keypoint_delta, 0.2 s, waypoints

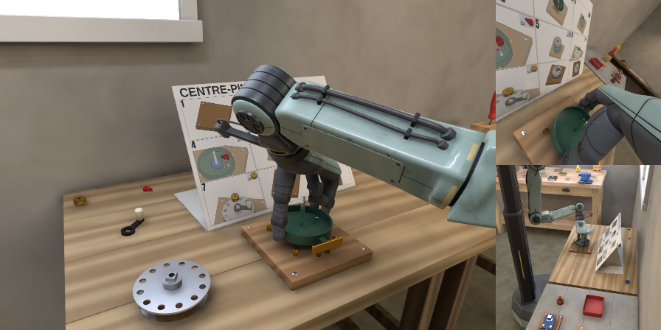R 99 308 520, 1 100 0, 70 0 71, 101, tips 20 -4 149, 31 116 150, 8 117 150, -14 51 67. Base. Camera 365, 0 37 93, 100 -1 0

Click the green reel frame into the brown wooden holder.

R501510499510500511489500492t502548497i498474501m500476499r500500500
